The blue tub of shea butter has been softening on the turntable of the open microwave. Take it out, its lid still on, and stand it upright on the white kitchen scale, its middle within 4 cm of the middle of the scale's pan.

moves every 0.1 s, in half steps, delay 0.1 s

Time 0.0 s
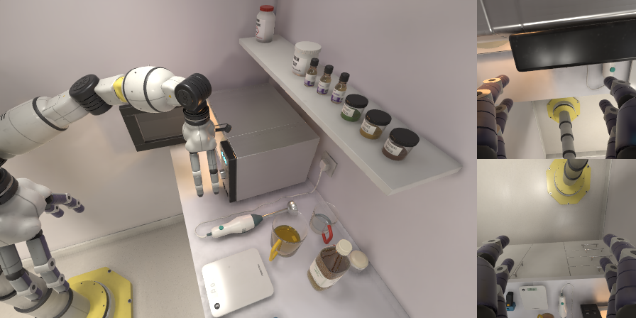C545 R379657317500600500471500596202t529383735i529616735m471616735r471384735e388593201 L468673406500600500522500403202t529617735i529383734m471383734r471617734e362617448

hold
R500496500e517518506 L500494500
R500482500e542540515 L500482500e502492500
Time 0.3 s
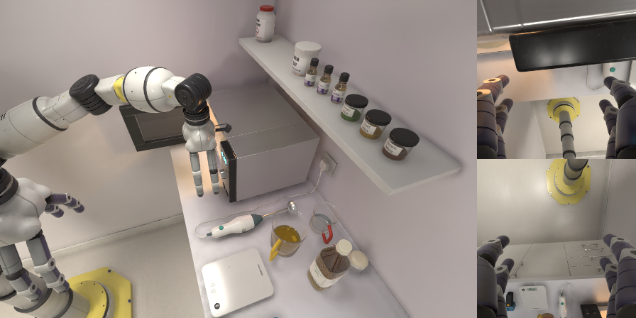C545 R379657317500600500471500596202t529383735i529616735m471616735r471384735e388593201 L468673406500600500522500403202t529617735i529383734m471383734r471617734e362617448

R500468500e552542523 L500466500e504482501
R500456500e551534531 L500454500e504472499
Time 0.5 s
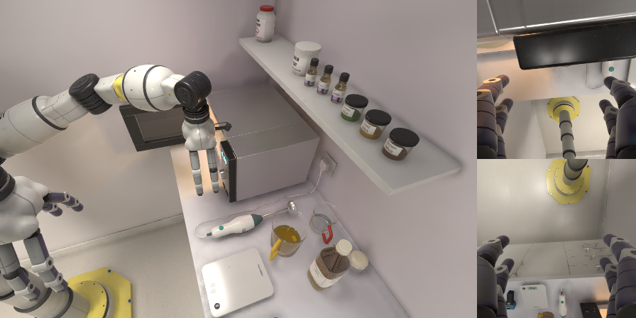C545 R379654317500600501471499596202t529383735i529616735m471616735r471384735e392597203 L468670406500600500522500403202t529617735i529383734m471383734r471617734e362617448

R500450502e542520533 L500448500e503464497
R500452502e534508532 L500452500e503462497
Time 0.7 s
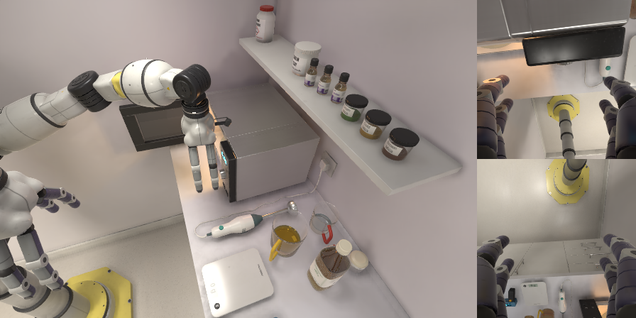C545 R379647317500600501471499596202t529383735i529616735m471616735r471384735e399601206 L468663406500600500522500403202t529617735i529383734m471383734r471617734e363612447

R502458500e527500528 L500458500e502464498
R500462500e521496525 L500462500e502468500
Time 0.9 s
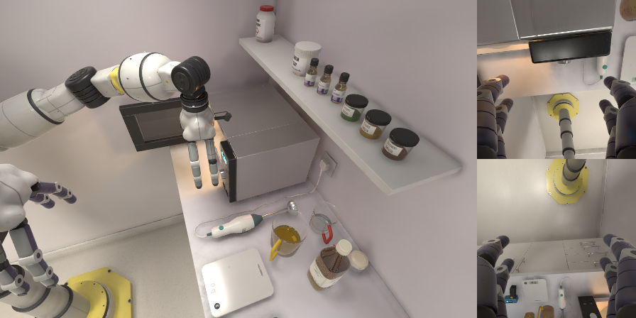C545 R379643317500600501471499596202t529383735i529616735m471616735r471384735e400601208 L468659406500600500522500403202t529617735i529383734m471383734r471617734e363609447

R500460500e519494525 L500460500e502466500
R500464500e519496525 L500462500e502466500
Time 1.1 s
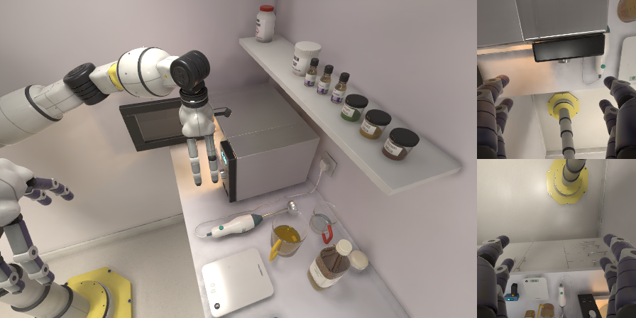C545 R379639317500600501471499596202t529383735i529616735m471616735r471384735e402601210 L468655406500600500522500403202t529617735i529383734m471383734r471617734e363606447

R500472502e519500525 L500470500e503470505
R500484502e520510523 L500482500e503482507
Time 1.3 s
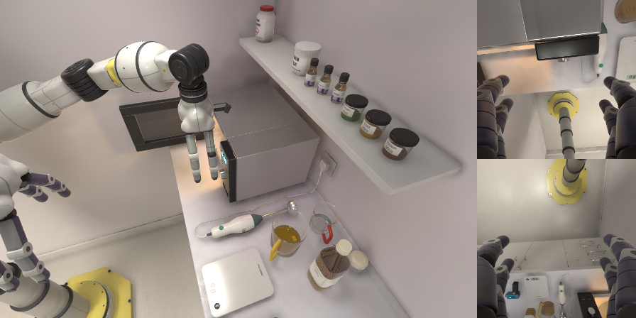C545 R379635317500600501471499596202t529383735i529616735m471616735r471384735e404600212 L468651406500600500522500403202t529617735i529383734m471383734r471617734e363602447

Re512514519
R500502500
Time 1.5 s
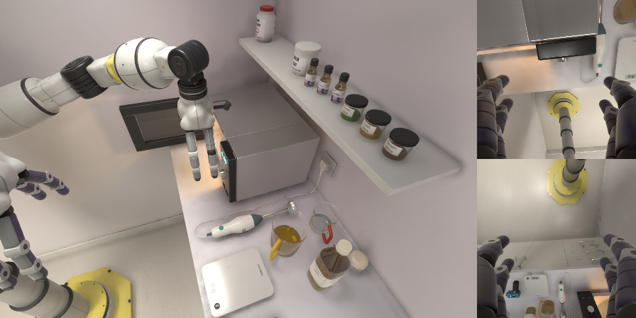C545 R379634317500600501471499596202t529383735i529616735m471616735r471384735e406601214 L468650406500600500522500403202t529617735i529383734m471383734r471617734e363600448

hold
hold
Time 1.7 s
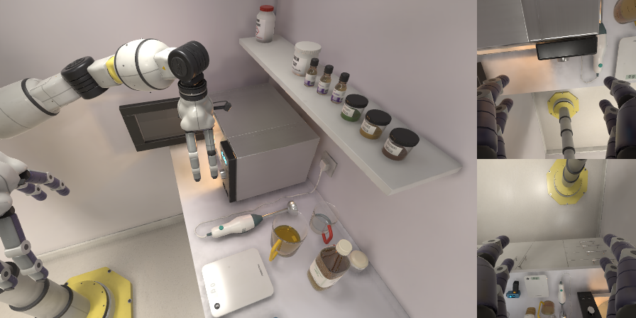C545 R379634317500600500471500596202t529383735i529616735m471616735r471384735e407603215 L468650406500600500522500403202t529617735i529383734m471383734r471617734e364600448

L500498498t500499500i500501500m500501500r500499500
L503500486496492499500t500488500i500512500m500512500r500488500
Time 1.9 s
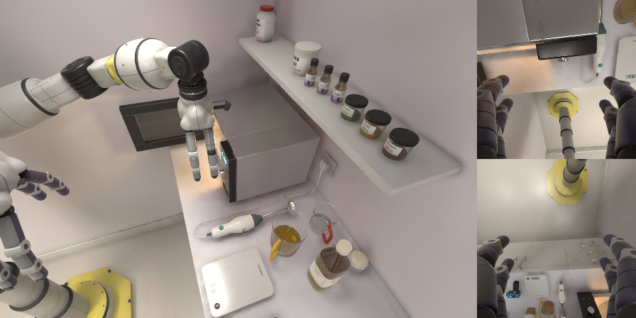C545 R379634317500600500471500596202t529383735i529616735m471616735r471384735e407602215 L468650406500600500522500403202t529617735i529383734m471383734r471617734e363600448

L504498470492484498500t500488500i500512500m500512500r500488500
L505496448488474498500t500490500i500511500m500511500r500489500
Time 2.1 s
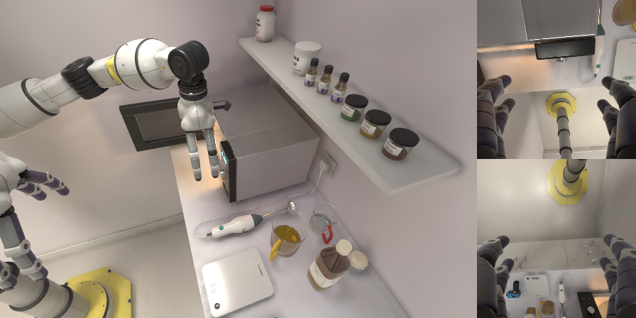C545 R379634317500600500471500596202t529383735i529616735m471616735r471384735e407602215 L469650404500600498527498404191t529609735i529392735m471391735r471608735e364600448

L507494428482464496500t500494500i500511500m500511500r500489500
L511494408476454497500t500495500i500511500m500511500r500489500
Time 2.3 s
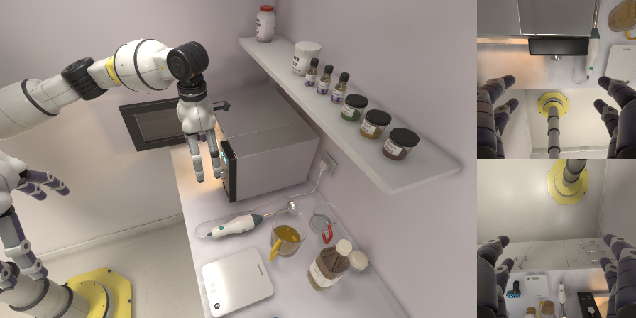C545 R379634317500600500471500596202t529383735i529616735m471616735r471384735e407602215 L469649395502600492541491409177t529602735i529400735m471400735r471600735e364601446

L513494401472450498500t500495500i500511500m500511500r500489500
L514492395469448502500t500493500i500511500m500511500r500489500
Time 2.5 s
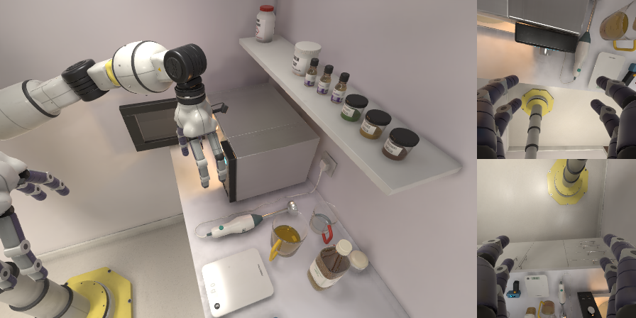C545 R379634317500600500471500596202t529383735i529616735m471616735r471384735e407602215 L471649387504599486554485417168t529599735i529406735m471406735r471594735e365601446

L514492395466448505500t500492500i500511500m500511500r500489500
L516492393461448508500t500492500i500511500m500511500r500489500
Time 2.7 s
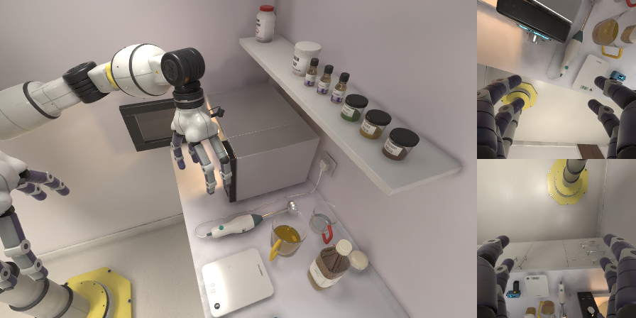C545 R379634317500600500471500596202t529383735i529616735m471616735r471384735e407602215 L472648375507597477570478432156t529594735i529412735m471412735r471587735e365603445

L518494397461452510500t500491500i500511500m500511500r500489500
L519494402458454514500t500491500i500504500m500504500r500496500
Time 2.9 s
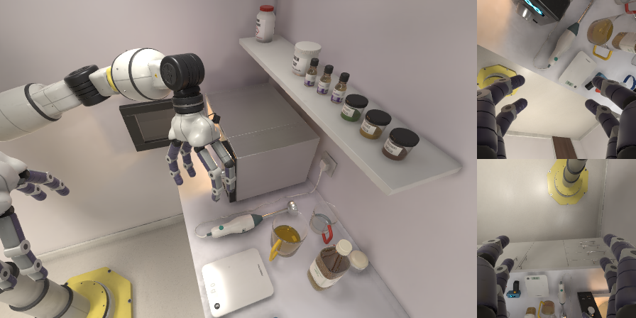C545 R379634317500600500471500596202t529383735i529616735m471616735r471384735e407602215 L474647363509594466582474450144t529589735i529419735m471419735r471581735e366605443

L519496402456454515500t500491500i500504500m500504500r500496500
L522494406455456517500t500491500
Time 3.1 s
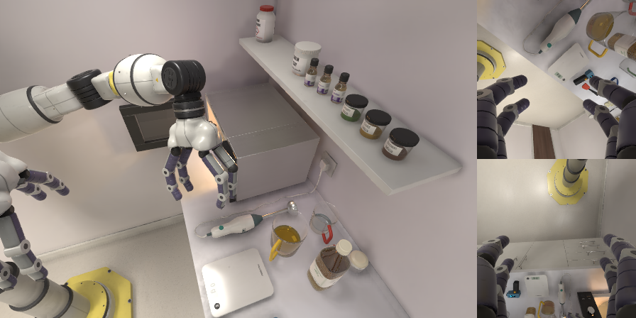C545 R379634317500600500471500596202t529383735i529616735m471616735r471384735e407602215 L476646352511589455591473470134t529583735i529423735m471423735r471577735e368608442

L521496408455458521500t500496500i500512500m500512500r500488500
L523496409452460523500i500501500m500501500r500499500
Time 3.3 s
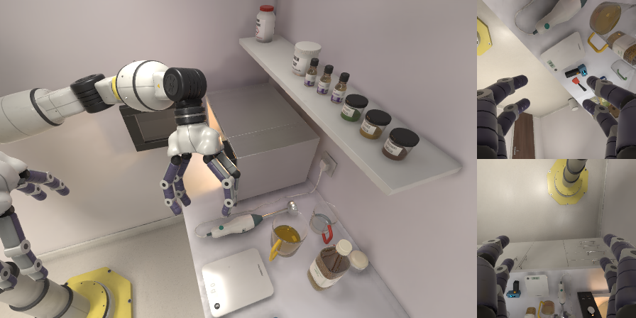C545 R379634317500600500471500596202t529383735i529616735m471616735r471384735e407602215 L479645342513582445597477489126t529577735i529425735m471425735r471575735e369612441

L523498413452464525500t500496500i500506500m500506500r500494500
L524498417450466526500t500498500i500495500m500495500r500505500
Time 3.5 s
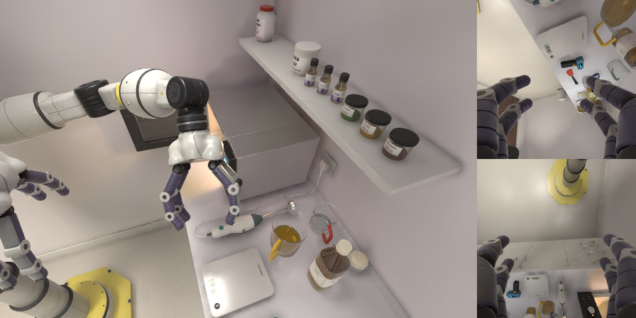C545 R379634317500600500471500596202t529383735i529616735m471616735r471384735e407602215 L481644332515574434599486507122t529577735i529429735m471429735r471571735e370617440

L525498419447468528500
L524502423447470530500
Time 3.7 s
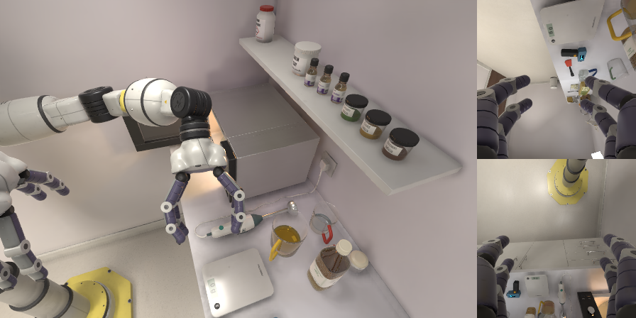C545 R379634317500600500471500596202t529383735i529616735m471616735r471384735e407602215 L484643322516564425598500520121t529575735i529428735m471428735r471572735e371623440

L523502429447474528500
L524502436445476527500
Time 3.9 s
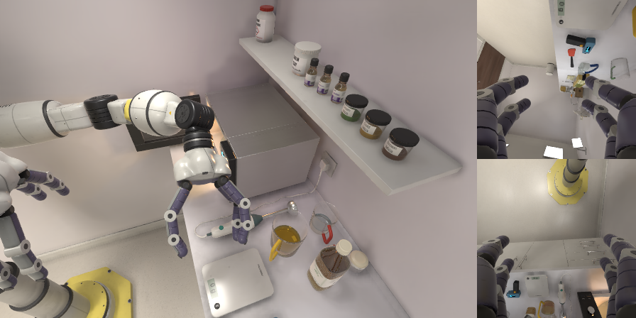C545 R379634317500600500471500596202t529383735i529616735m471616735r471384735e407602215 L486643314517552416594516529124t529575735i529426735m471426735r471574735e372630439

L525504442444476531500
L525508450444476531500
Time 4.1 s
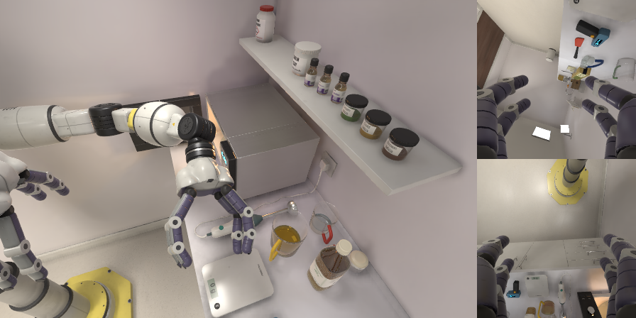C545 R379634317500600500471500596202t529383735i529616735m471616735r471384735e407602215 L489642307520537409589532533124t529575735i529425735m471425735r471575735e373639438

L523508458445476529500
L522510466444476531500
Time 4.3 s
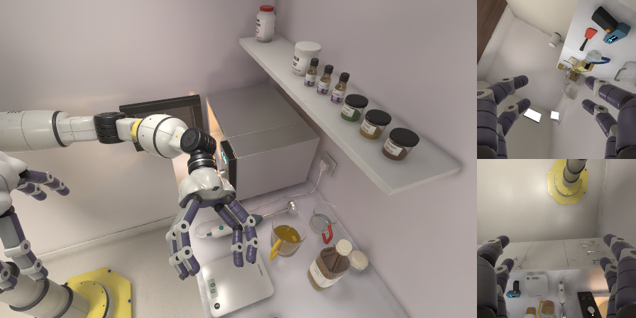C545 R379634317500600500471500596202t529383735i529616735m471616735r471384735e407602215 L492642301524523406581549533124t529575735i529425735m471425735r471575735e372648437

L519510476444478531500
L515516485444478531500
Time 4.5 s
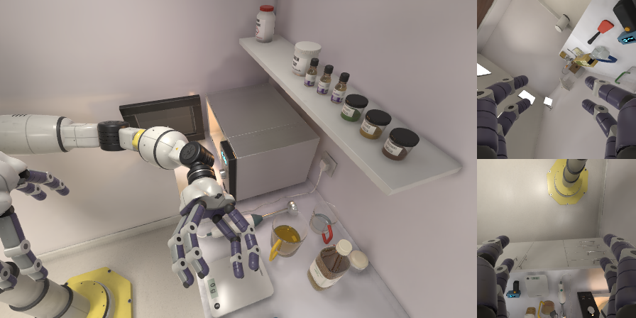C545 R379634317500600500471500596202t529383735i529616735m471616735r471384735e407602215 L495642297532505405568568526124t529575735i529425735m471425735r471575735e370664437

L511518494444476531500
R500500500 L505516505445476529500
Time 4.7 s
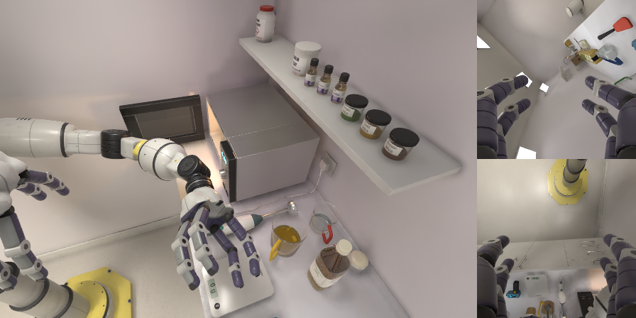C545 R379634317500600500471500596202t529383735i529616735m471616735r471384735e407602215 L496643296538495407560578520124t529575735i529425735m471425735r471575735e369670437

L499516514445476529500
L495518523445476529500
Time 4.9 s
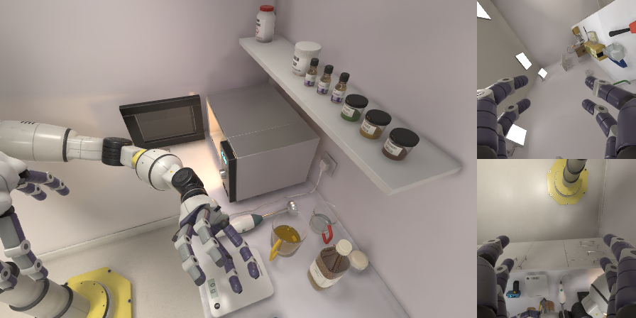C545 R379634317500600500471500596202t529383735i529616735m471616735r471384735e407602215 L497644297547483413549587509124t529575735i529425735m471425735r471575735e366682437

L491516533445476529500
L485516540447476530500
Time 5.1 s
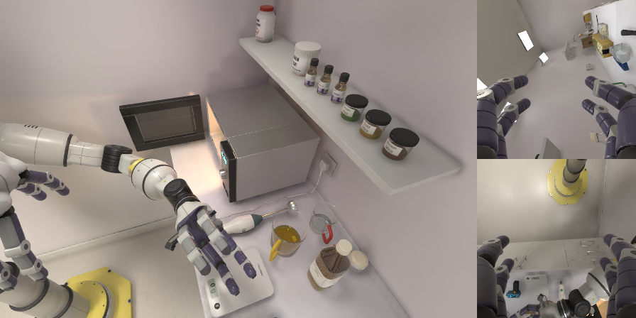C545 R379634317500600500471500596202t529383735i529616735m471616735r471384735e407602215 L497645300557473422538592496124t529575735i529425735m471425735r471575735e361693436

L482516547449474530500
L482512547453474527500
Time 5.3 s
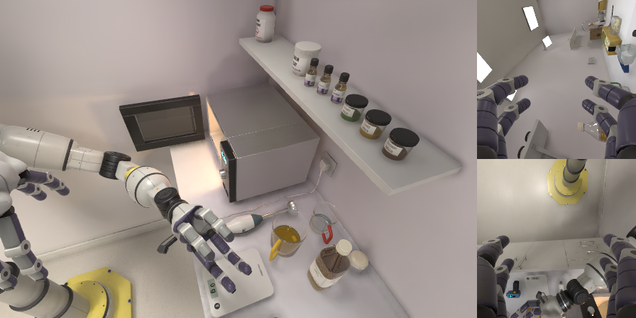C545 R379634317500600500471500596202t529383735i529616735m471616735r471384735e407602215 L496646305567467433527594481124t529575735i529425735m471425735r471575735e355704435

L483510543461478522500
L485508532470484516500
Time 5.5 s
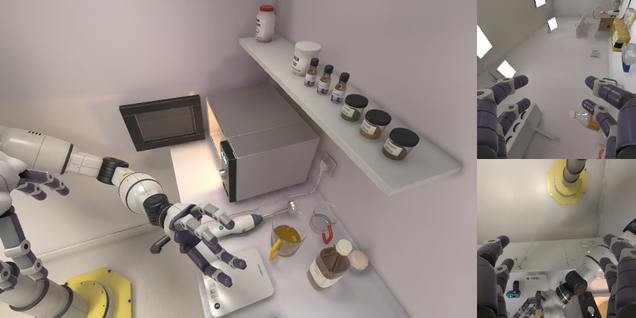C545 R379634317500600500471500596202t529383735i529616735m471616735r471384735e407602215 L495648311576465445519593468124t529575735i529425735m471425735r471575735e350713434

L491506525479488510500
L494502511489492506500
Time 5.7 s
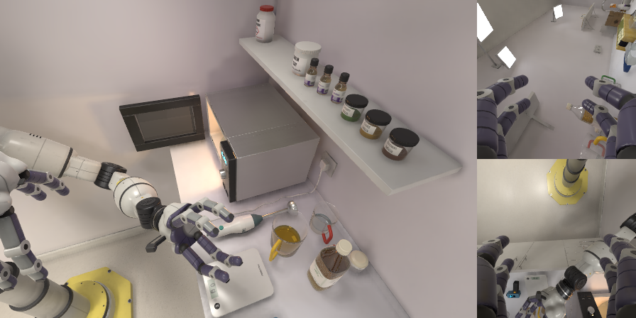C545 R379634317500600500471500596202t529383735i529616735m471616735r471384735e407602215 L494648314580465452515591461124t529575735i529425735m471425735r471575735e346719431

hold
L500500500
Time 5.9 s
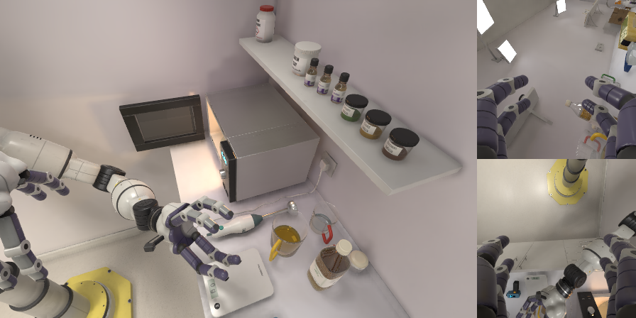C545 R379634317500600500471500596202t529383735i529616735m471616735r471384735e407602215 L493648315582466454514590458124t529575735i529425735m471425735r471575735e344721429

hold
hold
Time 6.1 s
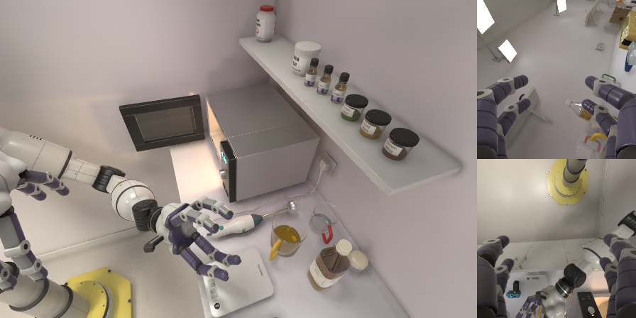C545 R379634317500600500471500596202t529383735i529616735m471616735r471384735e407602215 L493649315582465455515590458124t529575735i529425735m471425735r471575735e344722428

hold
L494502509496498501500
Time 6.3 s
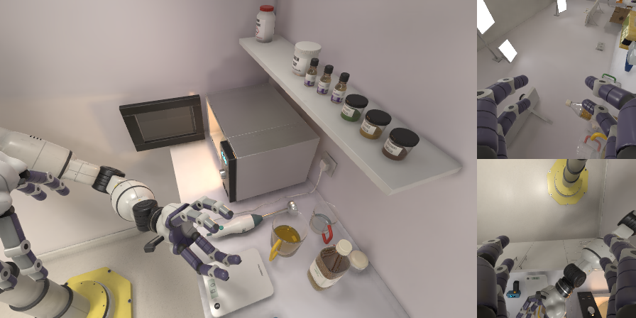C545 R379634317500600500471500596202t529383735i529616735m471616735r471384735e407602215 L493649315582465455515590458124t529575735i529425735m471425735r471575735e344722427

L489506524493496503500
L481510543489492506500
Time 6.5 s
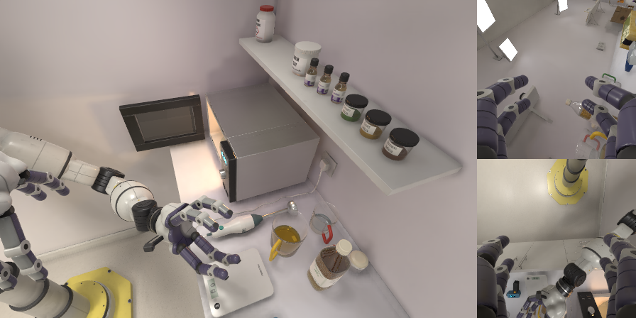C545 R379634317500600500471500596202t529383735i529616735m471616735r471384735e407602215 L492649317583465456514589457124t529575735i529425735m471425735r471575735e343723427

L475514560482488508500e454546494
L466520575478484510500e440560485
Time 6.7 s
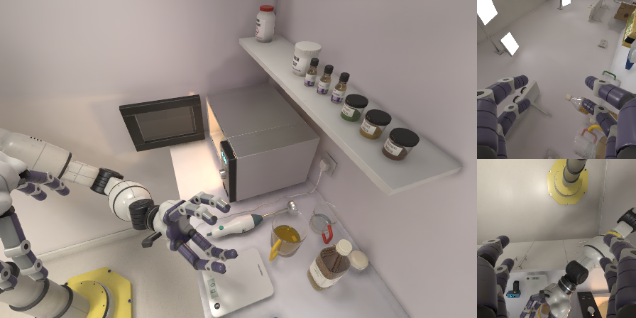C545 R379634317500600500471500596202t529383735i529616735m471616735r471384735e407602215 L490651322585466460513587453124t529575735i529425735m471425735r471575735e340726428

L461522588473480511500e428570473
L459524596471480512500e424572463
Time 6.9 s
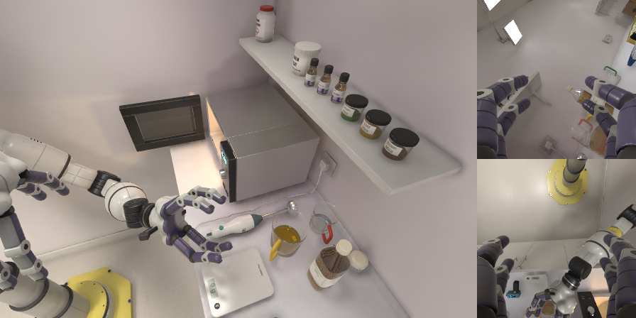C545 R379634317500600500471500596202t529383735i529616735m471616735r471384735e407602215 L487653331589467468512584447124t529575735i529425735m471425735r471575735e335731428

L461524598471480510500e422568455
L461524596472480508500e422562451
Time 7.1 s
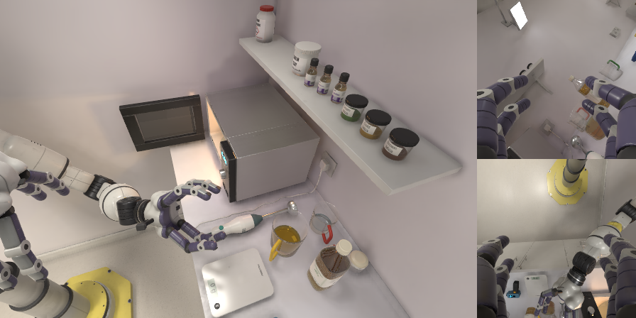C545 R379634317500600500471500596202t529383735i529616735m471616735r471384735e407602215 L482656342592469477511579439124t529575735i529425735m471425735r471575735e327738427

L462526594472480506500e423556449
L461526596472480506500e423552447
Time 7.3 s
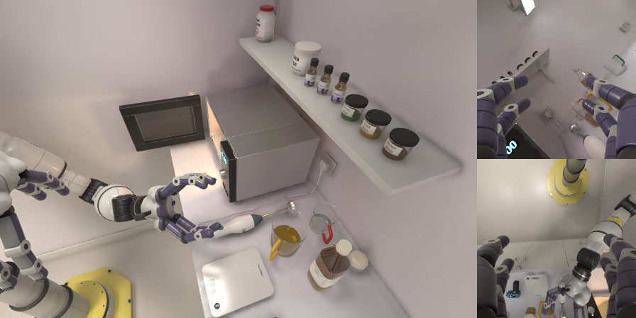C545 R379634317500600500471500596202t529383735i529616735m471616735r471384735e407602215 L478658352594470485512573433124t529575735i529425735m471425735r471575735e320744425

L461526598472482504500e425548447
L460526600472482504500e429542450
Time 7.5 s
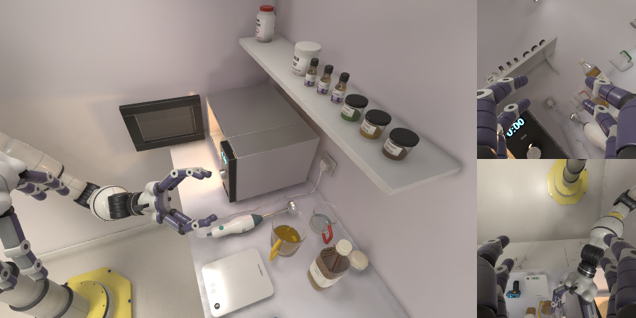C545 R379634317500600500471500596202t529383735i529616735m471616735r471384735e407602215 L474661363596472493514566427124t529575735i529425735m471425735r471575735e312749422

L460526600472482504500e431536451
L461526598472482504500e435532449
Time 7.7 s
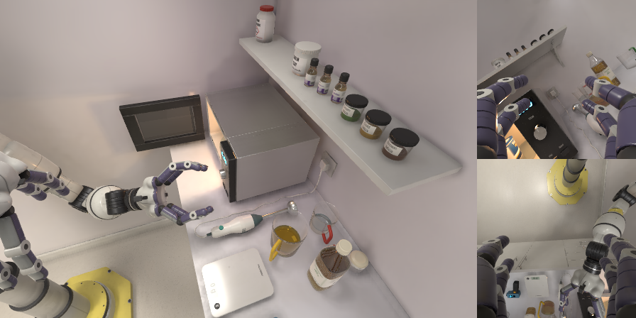C545 R379634317500600500471500596202t529383735i529616735m471616735r471384735e407602215 L470664374597474501517559421124t529575735i529425735m471425735r471575735e305753420

L461528596473482502500e441528453
L463530598473482502500e444524455
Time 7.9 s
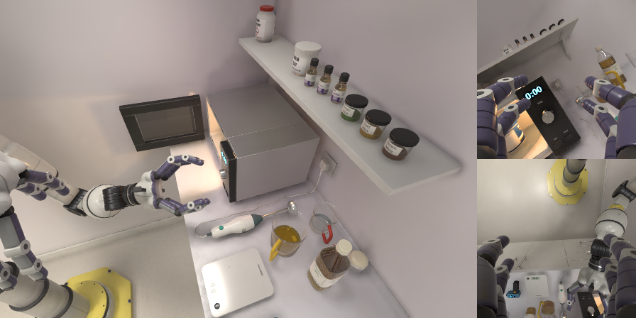C545 R379634317500600500471500596202t529383735i529616735m471616735r471384735e407602215 L465667384597477508519552417124t529575735i529425735m471425735r471575735e299756417

L466528601473482502500e450518457
L468526602473484502500e457514460
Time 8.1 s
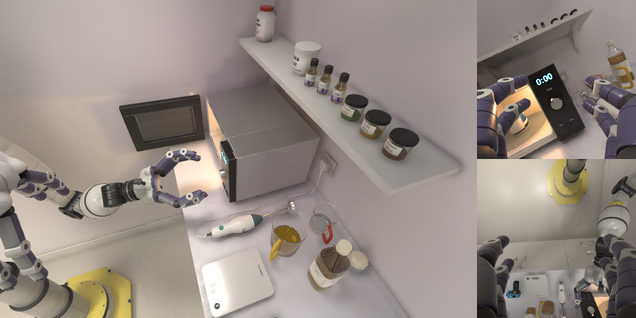C545 R379634317500600500471500596202t529383735i529616735m471616735r471384735e407602215 L461670395597479515523544413124t529575735i529425735m471425735r471575735e293759415

L473526601475484503500e465512464
L478528604475484503500e472508468
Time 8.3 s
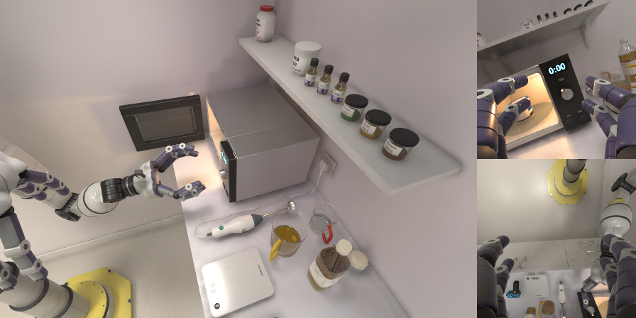C545 R379634317500600500471500596202t529383735i529616735m471616735r471384735e407602215 L457674409596483522527533410124t529575735i529425735m471425735r471575735e286761412

L484524603475484501500e481504474
L492526607475484501500e492502478
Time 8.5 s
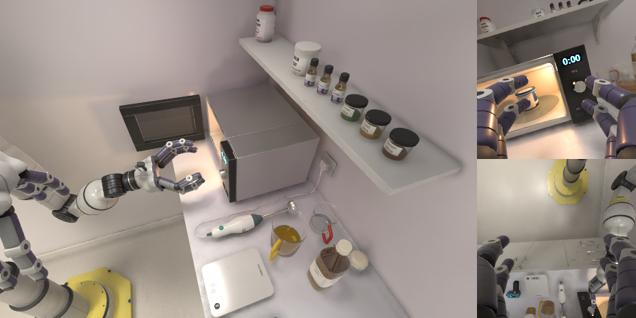C545 R379634317500600500471500596202t529383735i529616735m471616735r471384735e407602215 L456676417595485527530527409124t529575735i529425735m471425735r471575735e285761411

L502526605477484503500e506500483
L515526601477486503500e523494488
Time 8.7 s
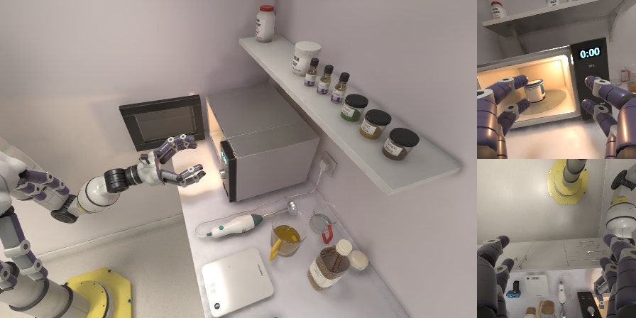C545 R379634317500600500471500596202t529383735i529616735m471616735r471384735e407602215 L455679429594488532534519408124t529575735i529425735m471425735r471575735e283762411

L530524600478486506500e538488494
L546524593480486508500e555482499
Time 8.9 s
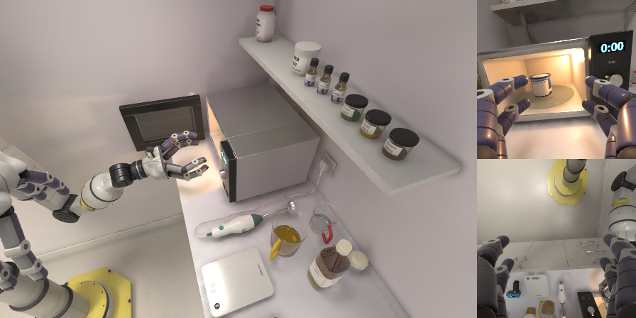C545 R379634317500600500471500596202t529383735i529616735m471616735r471384735e407602215 L457682440593492536537512408124t529575735i529425735m471425735r471575735e285761411

L558522586482488508500
L562518572486490509500
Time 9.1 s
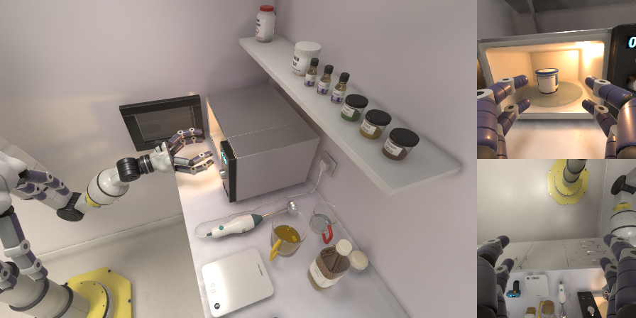C545 R379634317500600500471500596202t529383735i529616735m471616735r471384735e407602215 L462685450591497541541506409124t529575735i529425735m471425735r471575735e290760412

L567512561488490510500e575466502
L565510549490490510500e575464502
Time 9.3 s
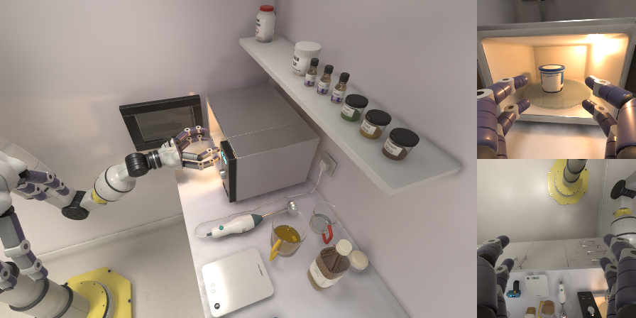C545 R379634317500600500471500596202t529383735i529616735m471616735r471384735e407602215 L469687458590502543543503410124t529575735i529425735m471425735r471575735e297757413

L559510539490492510500
L547508528492494507500
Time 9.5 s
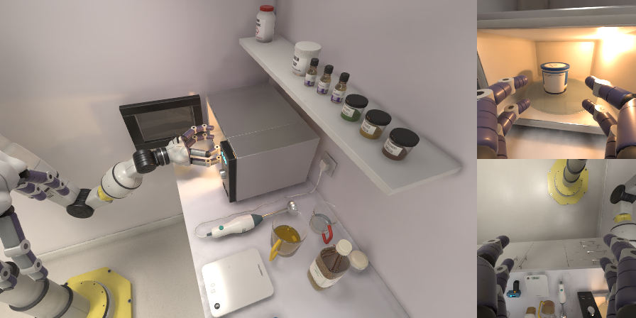C545 R379634317500600500471500596202t529383735i529616735m471616735r471384735e407602215 L476689463589506546546501411124t529575735i529425735m471425735r471575735e305753414

L531502519497496505500
L515500507
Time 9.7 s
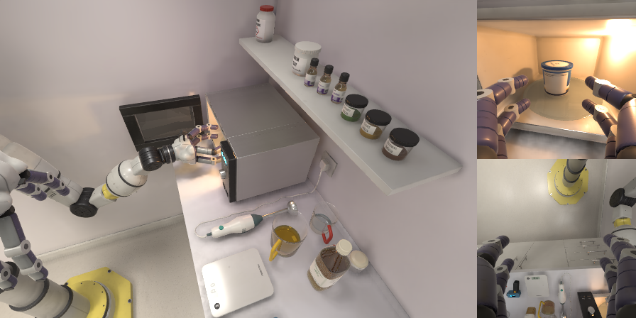C545 R379634317500600500471500596202t529383735i529616735m471616735r471384735e407602215 L480690466587509548548500412124t529575735i529425735m471425735r471575735e310750413

hold
hold
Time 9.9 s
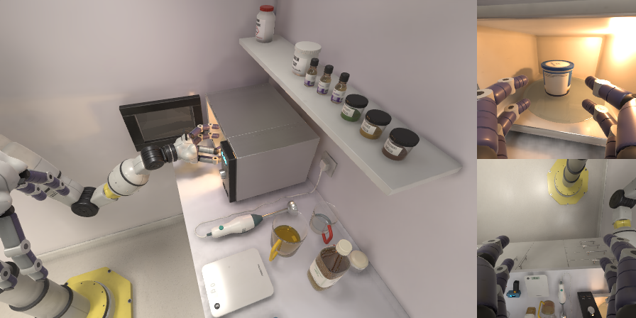C545 R379634317500600500471500596202t529383735i529616735m471616735r471384735e407602215 L482690467587510548548500412124t529575735i529425735m471425735r471575735e313749413

hold
hold
L511504504
